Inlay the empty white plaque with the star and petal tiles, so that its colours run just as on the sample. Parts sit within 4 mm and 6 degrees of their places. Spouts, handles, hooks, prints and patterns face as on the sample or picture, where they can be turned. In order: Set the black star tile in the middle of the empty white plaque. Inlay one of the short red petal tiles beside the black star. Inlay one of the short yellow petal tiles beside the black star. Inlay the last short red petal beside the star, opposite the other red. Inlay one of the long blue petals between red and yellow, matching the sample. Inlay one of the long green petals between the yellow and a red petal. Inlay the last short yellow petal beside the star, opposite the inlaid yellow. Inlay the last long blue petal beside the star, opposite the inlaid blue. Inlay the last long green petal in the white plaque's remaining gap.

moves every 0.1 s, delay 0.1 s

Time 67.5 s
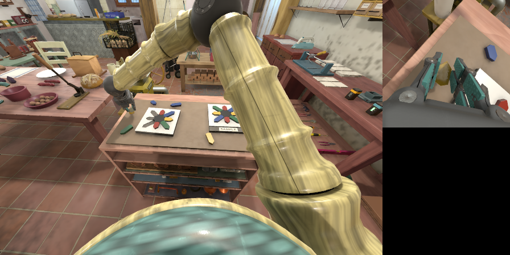C545 R407613410478584549591500541028e517506348 E491545

R517496493499482500500
R516497493500481500500
R516498493500482500500
R517499494499482500500
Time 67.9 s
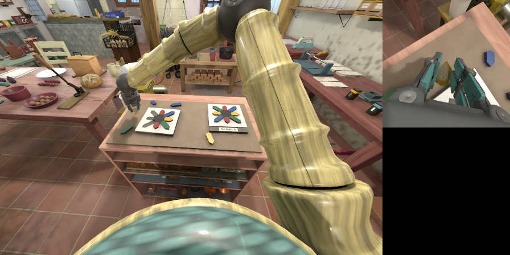C545 R414611407466584541577499564028e533506353 E491545

R517500494499482500500
R517500493500482501500
R516500493500481500500
R516501493499481500500
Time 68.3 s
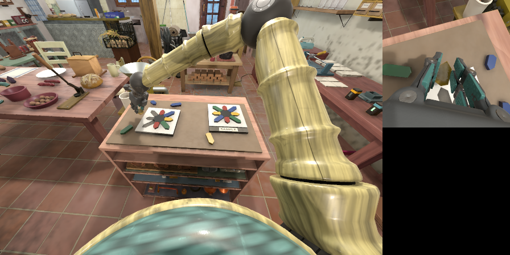C545 R420611405457584532559499581028e550511358 E491545

R517503493499482500500
R517504493500482500500
R516503493500482500500
R516504493499482500500
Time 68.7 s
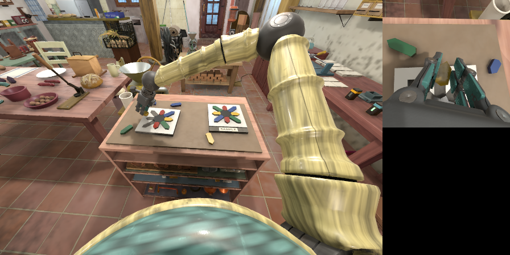C545 R427613402450585519536499593028e565522362 E491545

R514505494499484500500
R512505495500486500500
R508503495500489500500
R506502497500493500500
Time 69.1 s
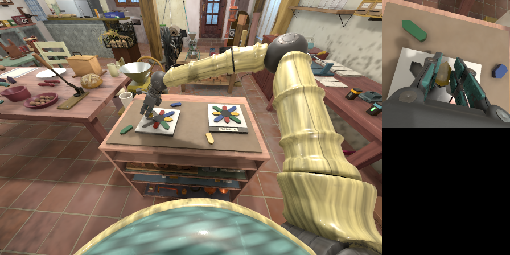C545 R433615399447585508514500599028e575532365 E491545

R503501499
hold
R500499499500500500500
hold
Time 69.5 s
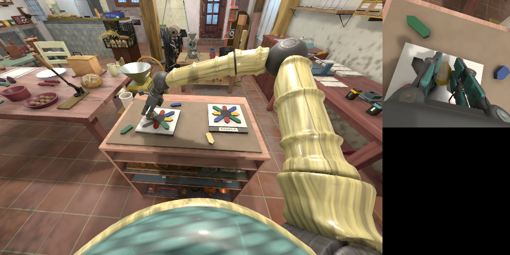C545 R434615399447585507513500599028e576533365 E491545

R500500500
hold
R499501500
hold
